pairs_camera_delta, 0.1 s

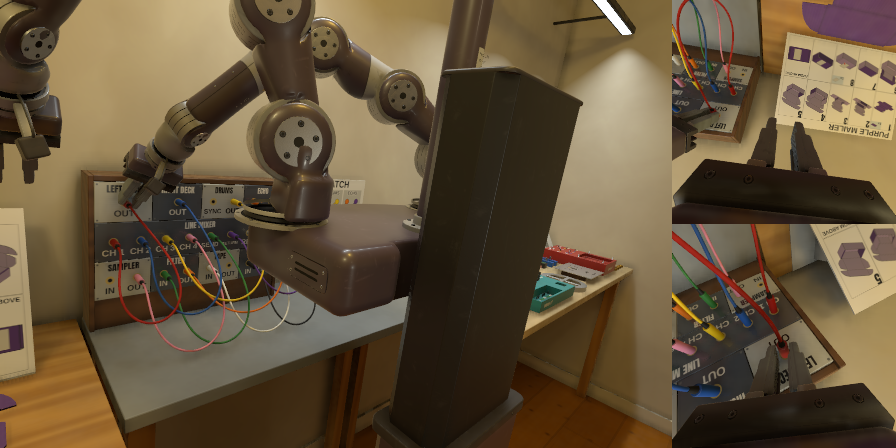R -421 -52 773, -71 56 43, -65 -29 -70, 16. L -449 -75 526, -52 59 62, -75 3 -66, 22. Base. Camera 456, 12 -97 -21

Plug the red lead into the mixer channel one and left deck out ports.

R: position x=-1 y=+0 z=+2 rotation rx=+0.4 ry=+0.4 rz=+0.2 grip=+11 | L: position x=-1 y=+0 z=+2 rotation rx=-0.1 ry=+0.0 rz=+0.0 | base forward=+0 left=+0 turn_left=+0.0
